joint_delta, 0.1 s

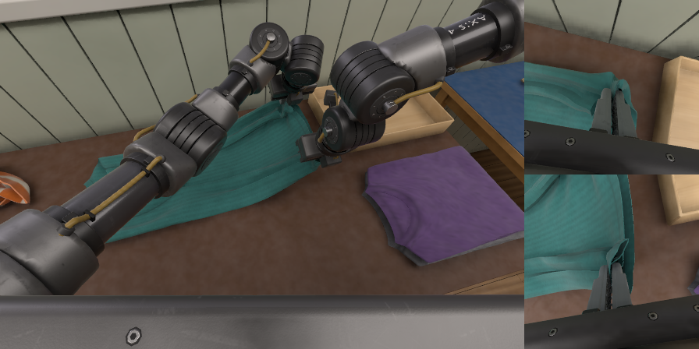R joints 105 19 -113 129 -68 -25 3, 479 -121 141, 41 11 -91, 25 -97 0, 4. L joints 65 -18 -33 47 -63 -89 -67, 680 -65 141, 49 10 -87, 24 -97 2, 4. Torso joints 730. Base. Head 0 57. Camera 120 0 612, 54 0 -84, 0 -100 0

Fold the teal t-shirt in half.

R495499498498501495499501 L513501477481480526534496 T503 B500500500
